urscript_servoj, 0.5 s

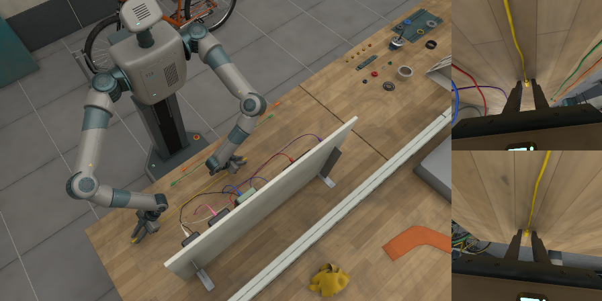R joints 79 47 -126 98 -129 90 -22, 529 -517 841, 1 -71 -70, 100 2 0, 26. L joints 80 3 -129 87 -99 96 0, 524 161 840, -1 71 -71, -100 -1 0, 26. Torso joints 819. Base. Camera 1094 -351 2341, -39 28 -88, 62 79 -3
servoj([1.3805, 0.8123, -2.1969, 1.7139, -2.2454, 1.5657, -0.3837]) # right
rq_move(204) # right
servoj([1.4039, 0.0548, -2.2475, 1.5101, -1.7299, 1.6692, 0.0080]) # left
rq_move(204) # left
set_torso([0.819])
set_base([0.000, 0.000, 0.0000])

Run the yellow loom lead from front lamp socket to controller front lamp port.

servoj([1.3743, 0.8139, -2.1986, 1.7054, -2.2525, 1.5558, -0.3859]) # right
servoj([1.3989, 0.0589, -2.2519, 1.5084, -1.7371, 1.6626, 0.0069]) # left
